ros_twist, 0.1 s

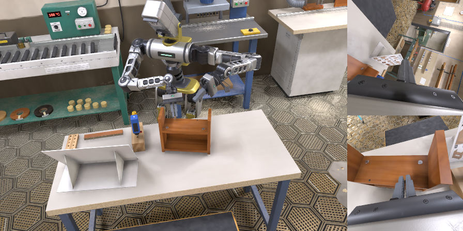R 409 171 202, 60 37 -71, 52 -86 0, 6. L 505 336 413, 84 -41 -36, 34 -13 93, 0. Base. Camera 1552 734 1194, -71 -35 -62, -40 91 -7

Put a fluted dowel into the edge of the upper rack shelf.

right_twist: {linear: {x: 0.003, y: 0.005, z: -0.013}, angular: {x: 0.00, y: 0.00, z: 0.00}}
right_gripper: {position: 0.000}
left_twist: {linear: {x: 0.000, y: 0.000, z: 0.000}, angular: {x: 0.00, y: 0.00, z: 0.00}}
left_gripper: {position: 0.000}
cmd_vel: {linear: {x: 0.000, y: 0.000}, angular: {z: 0.00}}
